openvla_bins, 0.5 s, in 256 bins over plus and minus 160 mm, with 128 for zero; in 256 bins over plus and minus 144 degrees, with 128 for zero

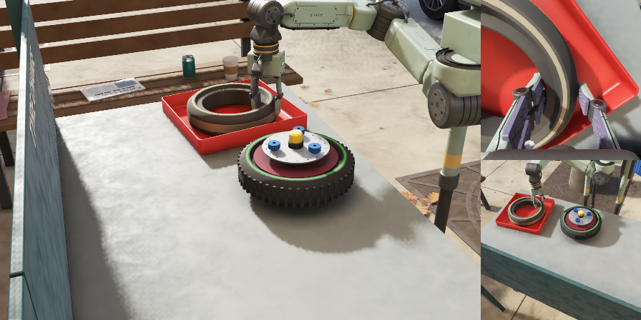R 69 -140 1488, 4 87 49, 94 13 -30, 44. Camera 1547, -4 -87 -49

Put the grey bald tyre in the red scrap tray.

128 129 129 127 129 127 119
